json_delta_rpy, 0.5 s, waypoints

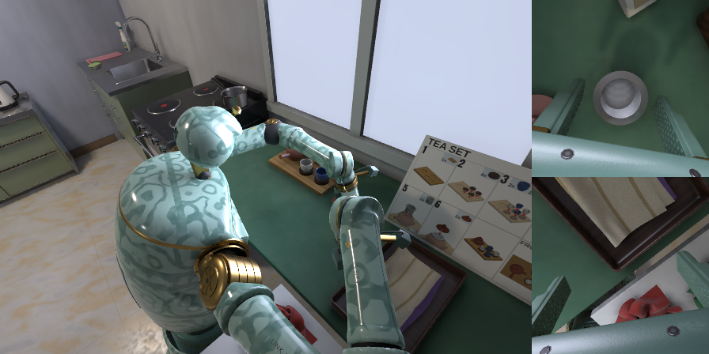R 395 -308 940, 9 -1 -100, -21 -98 -1, 110. L 594 -74 832, 30 -17 -94, -48 -88 1, 71. Base. Camera 145 -549 1519, 23 74 -64, 91 -39 -12

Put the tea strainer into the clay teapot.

{"right": {"position": {"x": 0.1, "y": 0.0, "z": 0.0}}, "left": {"position": {"x": 1.7, "y": -0.8, "z": -8.8}, "rotation": {"roll": -0.1, "pitch": 0.0, "yaw": 0.0}}}
